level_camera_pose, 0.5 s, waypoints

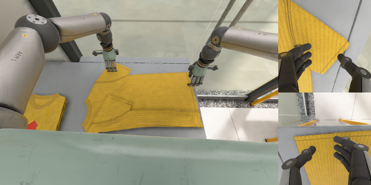R 326 650 433, -1 100 0, 4 0 -100, 44, tips 0 -31 145, 23 30 146, 0 31 147, -23 30 146. L -177 655 553, 0 100 1, -4 -1 100, 64, tips 0 42 145, 23 -40 146, 0 -40 147, -23 -40 146. Base. Head 3 62. Camera 711, 0 88 47, 100 0 0
R581662358499600500504500400044t500500500i500500500m500500500r500500500 L456664388500600501496499600064t500500500i500500500m500500500r500500500 B500500500 E500500

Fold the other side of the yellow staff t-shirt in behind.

R579665368499600499504499400044m500499500 L455666392499600500495500600053t500494500i500505500m500505500r500505500
